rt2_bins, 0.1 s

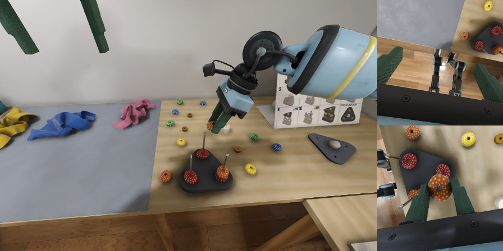R 544 -102 171, 0 37 -93, 100 0 0, 34. L 515 185 388, 0 0 -100, 0 -100 0, 110. Base. Head -4 41. Camera 228 -6 442, 76 -5 -65, -6 -100 0

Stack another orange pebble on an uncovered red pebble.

0 128 133 127 128 128 128 255 128 128 128 128 128 128 0 128 128 128 128 128
